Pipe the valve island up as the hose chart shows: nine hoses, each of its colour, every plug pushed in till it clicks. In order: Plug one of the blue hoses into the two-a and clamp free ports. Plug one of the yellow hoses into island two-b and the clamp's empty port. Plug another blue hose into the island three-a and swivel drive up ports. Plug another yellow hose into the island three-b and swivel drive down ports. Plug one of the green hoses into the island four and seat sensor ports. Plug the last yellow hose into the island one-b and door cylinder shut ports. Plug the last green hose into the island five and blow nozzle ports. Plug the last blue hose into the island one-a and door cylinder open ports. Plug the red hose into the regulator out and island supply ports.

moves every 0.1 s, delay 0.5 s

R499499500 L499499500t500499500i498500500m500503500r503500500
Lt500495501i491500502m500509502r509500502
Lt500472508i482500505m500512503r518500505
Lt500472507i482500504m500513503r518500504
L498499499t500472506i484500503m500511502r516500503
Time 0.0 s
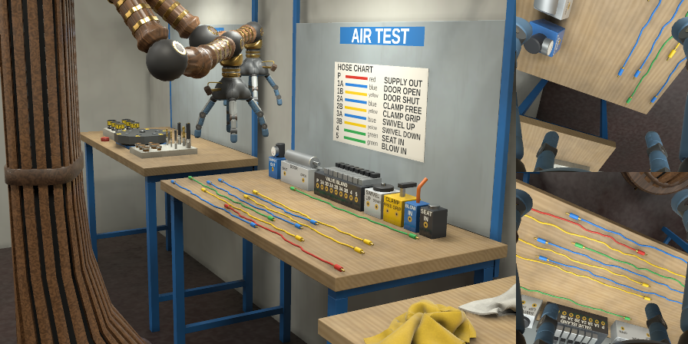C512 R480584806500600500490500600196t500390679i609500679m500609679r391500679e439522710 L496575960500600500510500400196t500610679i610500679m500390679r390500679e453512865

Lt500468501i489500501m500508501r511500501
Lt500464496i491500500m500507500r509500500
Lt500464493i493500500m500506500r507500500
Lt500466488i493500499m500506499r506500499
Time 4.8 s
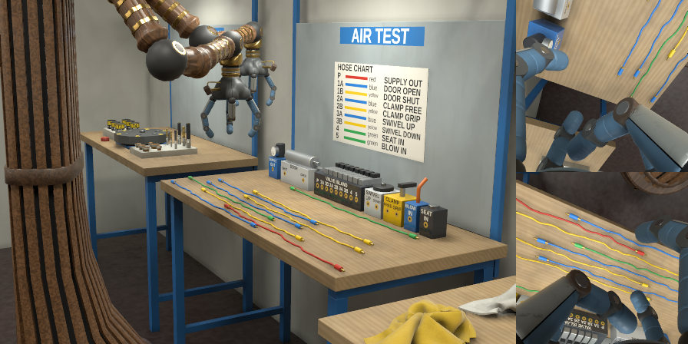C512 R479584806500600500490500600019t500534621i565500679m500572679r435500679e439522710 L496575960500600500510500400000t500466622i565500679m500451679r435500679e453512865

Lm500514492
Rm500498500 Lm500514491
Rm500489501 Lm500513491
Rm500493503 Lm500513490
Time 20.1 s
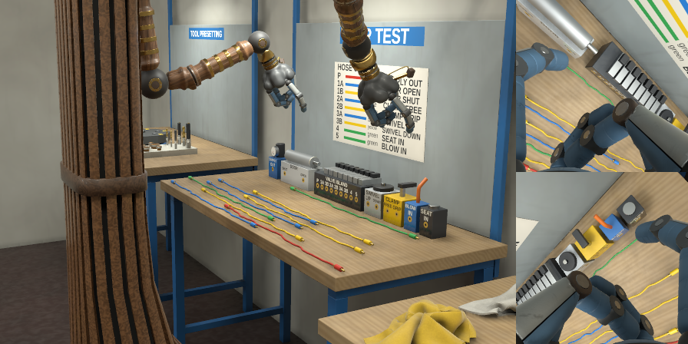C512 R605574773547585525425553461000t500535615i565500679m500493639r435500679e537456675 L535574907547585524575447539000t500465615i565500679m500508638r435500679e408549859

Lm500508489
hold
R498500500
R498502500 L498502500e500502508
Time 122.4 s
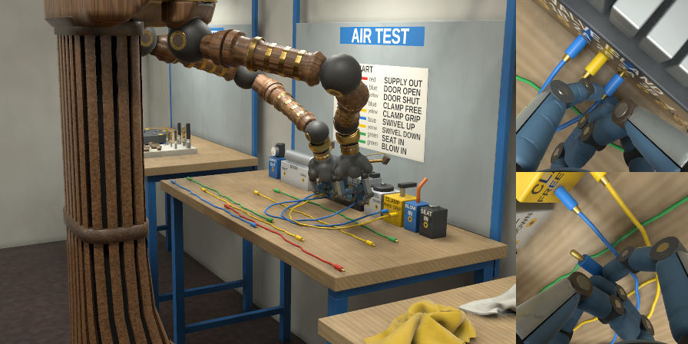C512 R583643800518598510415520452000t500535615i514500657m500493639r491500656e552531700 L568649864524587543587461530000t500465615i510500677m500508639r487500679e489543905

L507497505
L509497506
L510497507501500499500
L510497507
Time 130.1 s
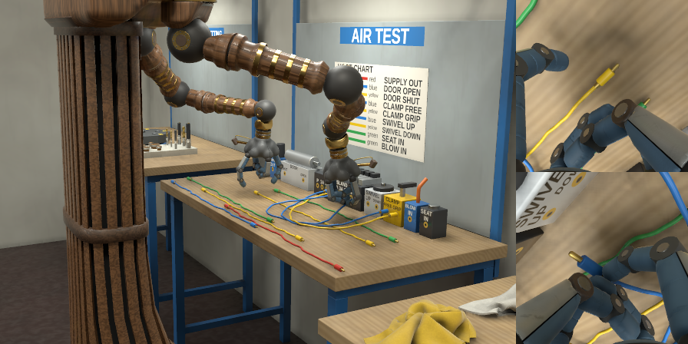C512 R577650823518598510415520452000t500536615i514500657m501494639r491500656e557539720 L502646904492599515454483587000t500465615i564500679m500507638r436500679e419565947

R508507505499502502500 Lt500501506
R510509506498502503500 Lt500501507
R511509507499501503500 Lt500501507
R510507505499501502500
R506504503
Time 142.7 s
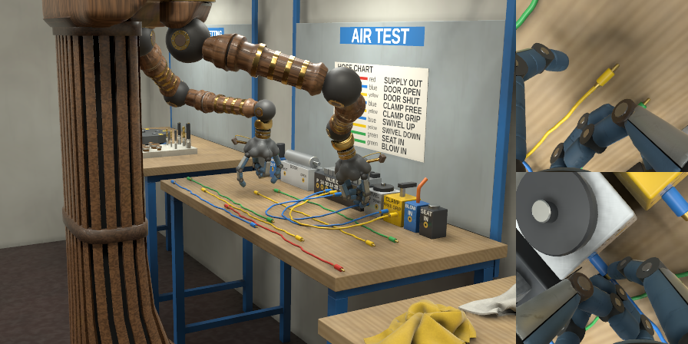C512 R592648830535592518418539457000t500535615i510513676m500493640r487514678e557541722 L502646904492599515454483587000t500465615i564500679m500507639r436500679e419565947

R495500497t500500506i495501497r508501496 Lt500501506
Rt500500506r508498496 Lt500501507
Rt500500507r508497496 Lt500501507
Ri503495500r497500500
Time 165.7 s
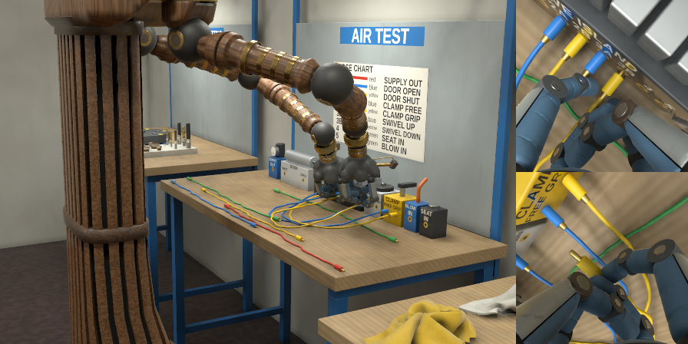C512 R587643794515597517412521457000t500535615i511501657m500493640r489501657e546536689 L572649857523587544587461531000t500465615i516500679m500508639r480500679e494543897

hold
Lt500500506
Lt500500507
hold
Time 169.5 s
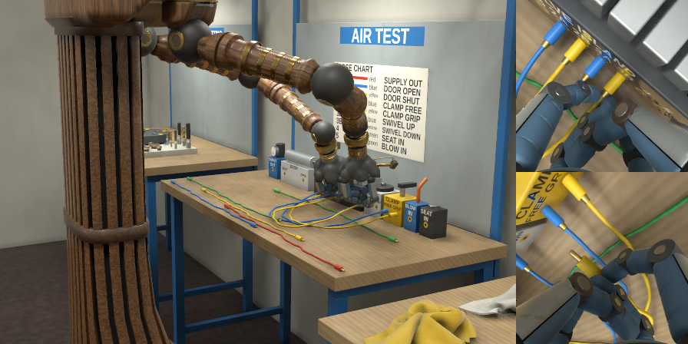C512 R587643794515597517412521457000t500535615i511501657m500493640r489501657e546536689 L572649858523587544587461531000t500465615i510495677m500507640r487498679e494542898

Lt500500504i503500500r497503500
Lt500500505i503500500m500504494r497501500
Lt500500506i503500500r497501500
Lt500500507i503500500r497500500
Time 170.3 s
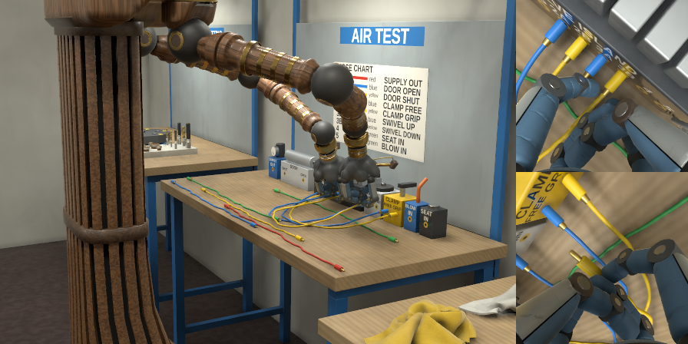C512 R587643794515597517412521457000t500535615i511501657m500493640r489501657e546536689 L572649857523587544587461531000t500466615i517500677m500507639r480500678e494542898

R498498500 L498496499t500501504i505500500r495500500
R497497500 L497492497i505500500m500505492r495500500
R496495501 L496486495500499500500t500500505i505500499m500506491r495500499
R495493501 L493481493500498500500t500500506i505500499r495500499
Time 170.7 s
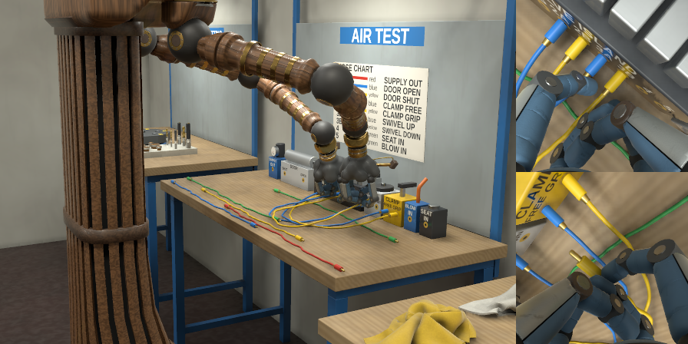C512 R587643794515597517412521457000t500535615i511501657m500493639r489501657e546536689 L572649857523587544587461531000t500465615i521500677m500506640r477500678e494542898

R494491501 L488478494499495500500t500500507i506500500r495500499
R493490501 L482478496498492500500i508500501r494500500e500491505
R493490502 L477481499497488500500i508500502r493500501
R493490504 L472484502496485500500t500501504i509500502m500506491r492500501
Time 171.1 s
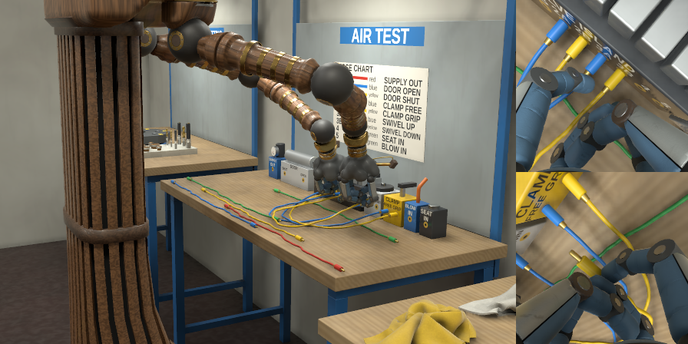C512 R586642794515597517412521457000t500535615i511501657m500493640r489501657e546536689 L572646856523587544587461531000t500466615i526500677m500507639r472500678e494542898

R493490506 L470487505496484501500i509500501r492500501
R492490509 L470488508496483501500i508500501r492500501
R492492511 L473492513496482500500i508500501r492500501
R494493512 L476495520496482499500t500501505i509500501r492500501
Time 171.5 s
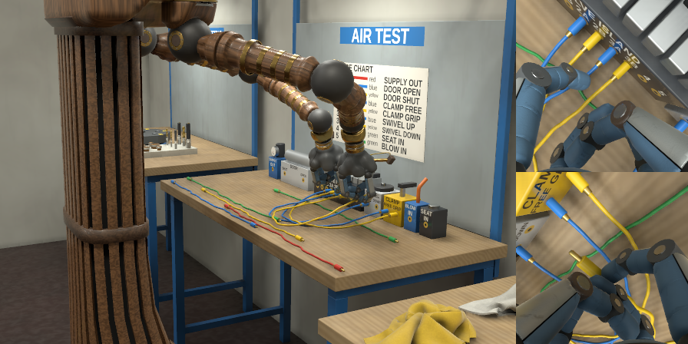C512 R584638794515597517412521457000t500535615i511501657m500493640r489501657e545534688 L566637854520588544584462539000t500465615i534500676m500507640r465500677e494538901

R495496513 L479499526497483499500t500501506i509500501r492500501e483504522
R496499513e507500513 L481502530497483499500t500500507i509500501r492500501
R497502513 L483503532497482498500i509500500r492500500
R498504513 L483503532496482498500i508500500r492500500
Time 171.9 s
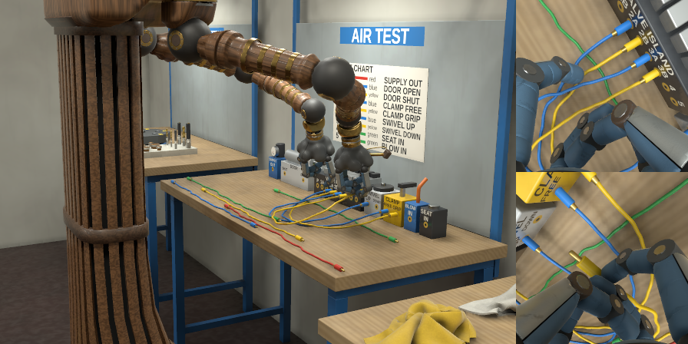C512 R581635797515597517412521457000t500535615i511501657m500493639r489501657e546532689 L553632856509590542571465561000t500465615i544500678m500507639r456500678e489538908

R499506512 L483502532496483498500t500501504i508500500r492500500
R500507510 L482502532497483498500t500502504i507500500m500506492r492500500
R500509509 L482503532497483498500
R500510507 L483503532497483498500t500501505m500506492e473507519
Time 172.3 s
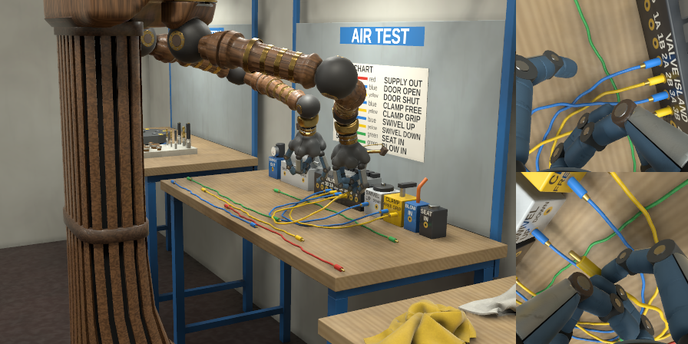C512 R580634803515597517412521457000t500535615i511501657m500493640r489501657e549532693 L545632868501593538551467579000t500465615i554500679m500507639r447500679e481541919

R501511505 L483502532497483497500m500505491e473505518
R502512504 L483502531497483497500t500500506m500505491e472507517
R501512503 L484504530497483498500t500500507e472509515
R501511503 L485506529497483498500e473509512
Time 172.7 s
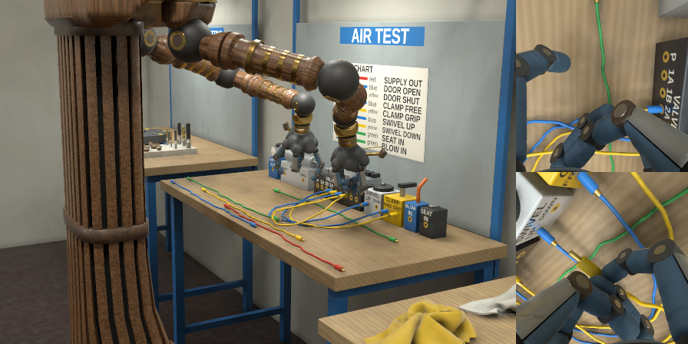C512 R580637808515597517412521457000t500535615i511501657m500493639r489501657e551534698 L537633882495595532527470592000t500466615i563500679m500507639r437500679e469545930

R501510503 L486508525497483497500
R500509503 L488511520498484496500
R501507502 L490513517499484496500m500505493
R501505501 L492514514499483496500
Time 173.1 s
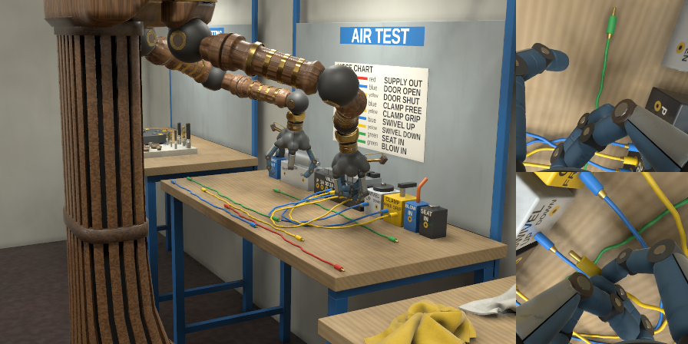C512 R581643810515597517412521457000t500535615i511501657m500493640r489501657e551538701 L531635896492596525501475597000t500465615i564500679m500507638r435500679e456548939

R500505501 L493513512499485497500
R500504501 L494511510500488497500
R499502501 L495508508500491498500
R499501500 L496505504500494499500
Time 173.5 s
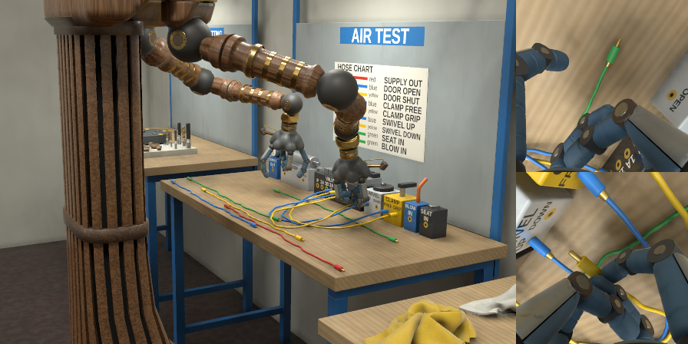C512 R582647811515597517412521457000t500535615i511501657m500493639r489501657e551541703 L526639906491598519475479595000t500464614i565500679m500507637r435500679e444553944

hold
L499499500500500499500
L499499500t500501507
hold
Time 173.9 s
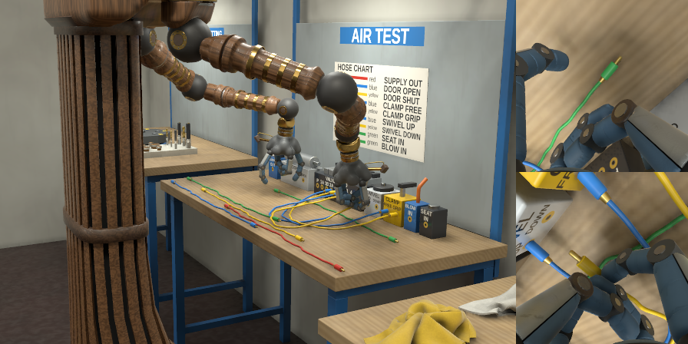C512 R583650812515597517412521457000t500535615i511501657m500493640r489501657e551543705 L523645911491598516455482587000t500464615i565500679m500507638r435500679e436559945

Rt500499506m500496494 Lt500501507
R502500502500500501500t500499507i495500496r505500496
R506502504499500502500t500499506
R509504506499500503500t500499503m500496494
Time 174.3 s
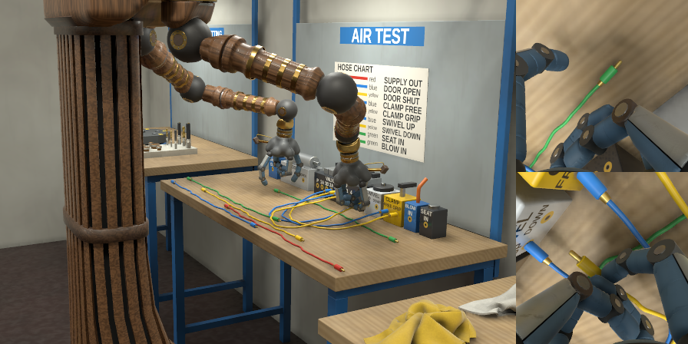C512 R583650812515597517412521457000t500535615i511501657m500493639r489501657e551543705 L523646912492599515451483586000t500464614i565500679m500507638r435500679e435560944

R512506508499500503500t500498503
R512506508499500503500 Lt500501507
R511504507499500502500
R509502505499500501500 Lt500501507
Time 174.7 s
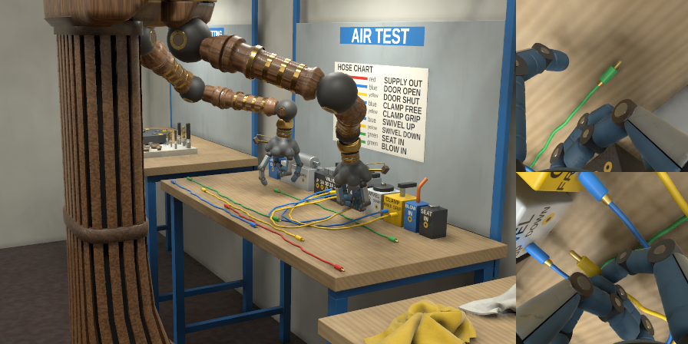C512 R584651812514598517412520457000t500535615i512501657m500493640r489501657e551543705 L523646912492599515451483586000t500464614i565500679m500507638r435500679e434560945

R506500503
R504499503
R503499502500500499500
R503498501502500497500
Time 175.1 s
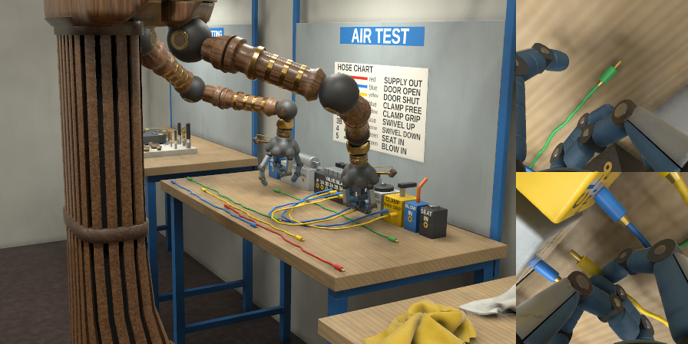C512 R589653816509598515411515456000t500534614i512501657m500493640r489501657e553544712 L523646912492599515451483586000t500464615i565500679m500507638r435500679e434560945

R503496501503500494500 Lt500501507
R503496501503500495500
R504497502502501497500 Lt500501507
R505497503501501498500
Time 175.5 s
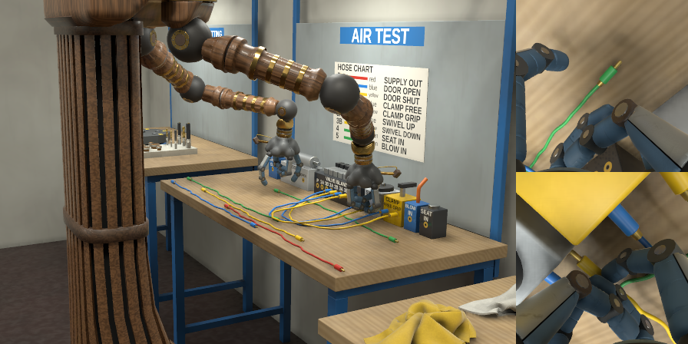C512 R592654817509599514411514456000t500534614i512501657m500492640r489501657e554544715 L523646912492599515451483586000t500464614i565500679m500507638r435500679e434560945

R505497503
Rt500500505
R500498501501500499500t500500506i497498498r503498498
R499498500t500500507 Lt500501507
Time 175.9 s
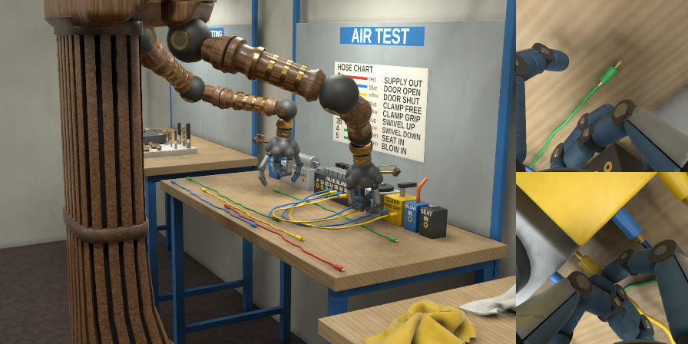C512 R594653818514597517412521457000t500534614i512503657m501493640r488503657e553545713 L523646912492599515451483586000t500464615i565500679m500507638r435500679e434560945

R498498499500500499500t500500507
Lt500501507
R498499500
hold
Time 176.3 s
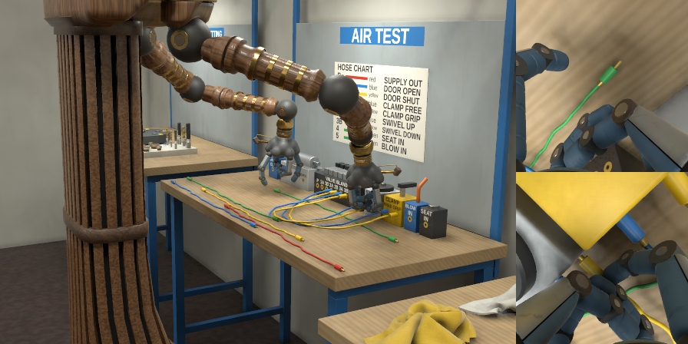C512 R595653818515597518412522457000t500534615i512504657m501493639r488504657e553545714 L523646912492599515451483586000t500464614i565500679m500507637r435500679e434560944

hold
Rt500498503i506500504r494500504
Rt500498504i506499504r494499504 Lt500501507
Rt500499505i506497504r494497504
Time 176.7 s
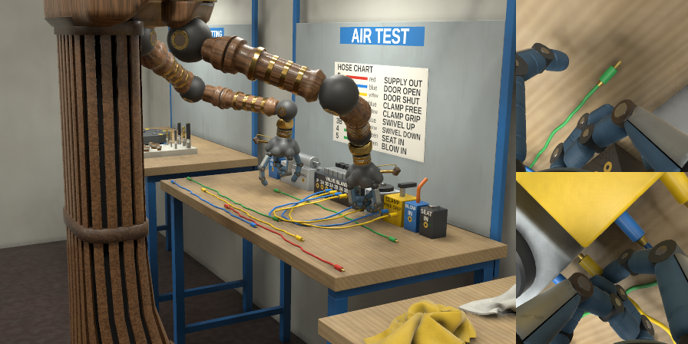C512 R594653818516597518412523458000t500535615i512503658m501493639r488503658e553545713 L523646912492599515451483586000t500464615i565500679m500507638r435500679e434560945

Rt500500506i503498503r495497504 Lt500501507
Rt500500507i501500502r496496503
Rt500499506r497497503
Rt500498503i500501501
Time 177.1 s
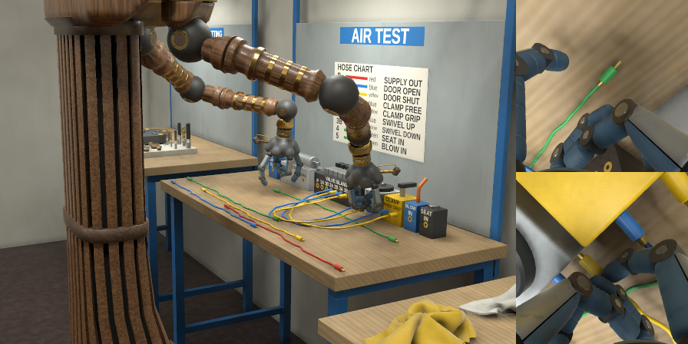C512 R594653818516597518412523458000t500535615i514502659m501493639r486502659e553545713 L523646912492599515451483586000t500464614i565500679m500507638r435500679e434560945

Ri500500501r499500502
Ri500500502r499501502 Lt500501507
Rr500503502
Ri501500502r500503502 Lt500501507
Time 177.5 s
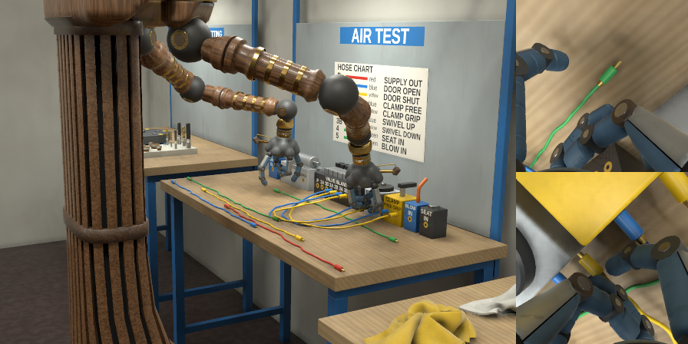C512 R594653818516597518412523457000t500535615i519501663m501494640r482500662e553545713 L523646912492599515451483586000t500464615i565500679m500507638r435500679e434560945

Rt500500505i502500502r499504502
Rt500500507i504500504m499492489r495503505
R498499499500500499500t500500507i504500504r493501505
R498498499501500497500i504500504r491498506
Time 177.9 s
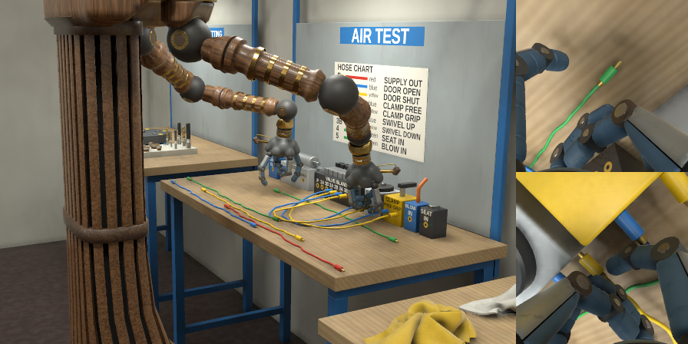C512 R594653818516597519412523457000t500534614i519501665m501493639r482500664e553545712 L523646912492599515451483586000t500464615i565500679m500507639r435500679e434560944

R498497499502500496500i504500504r489495506e499499495
R497496498503501495500t500500505i504499504r489493506
R496495498503501494500i504500504m500492488r491492505
R496496499503500495500r495494504
R497496499502500495500i501500501r500500503
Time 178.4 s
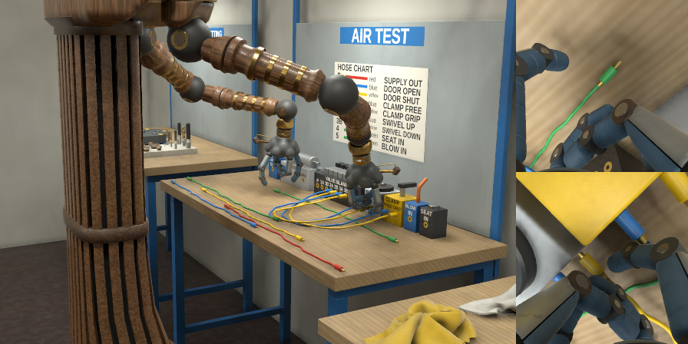C512 R594652818517597519413523458000t500535615i522501669m500492639r481504667e553545712 L523646912492599515451483586000t500464614i565500679m500507638r435500679e434560945

R497496499502501495500t500500506r505507501
R497496499502501495500t500500507i499500500r506508500
R498496498502500496500i497500502r506503501
R498497499i494499501r505499501
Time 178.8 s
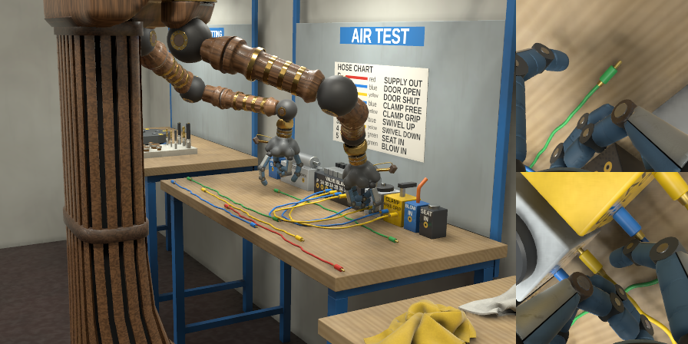C512 R594651818524595522414531459000t500535615i526501673m500493640r471497673e551545708 L523646912492599515451483586000t500464615i565500679m500507639r435500679e434561945

Ri494499501r504498501
Rt500499506i497499502r502499502
Rt500499505m500492489
Ri501500502
